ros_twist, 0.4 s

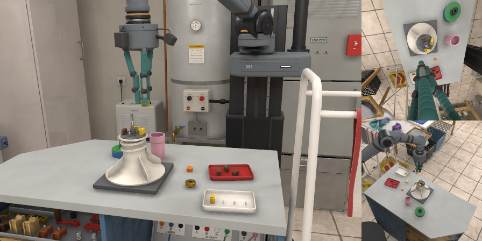R 580 -292 254, 0 0 -100, -82 -57 0, 14. Camera 1385 13 436, -93 -23 -28, -24 97 -2

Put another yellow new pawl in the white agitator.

twist: {linear: {x: -0.012, y: -0.103, z: -0.082}, angular: {x: -0.01, y: 0.00, z: -0.73}}
gripper: {position: 0.010}
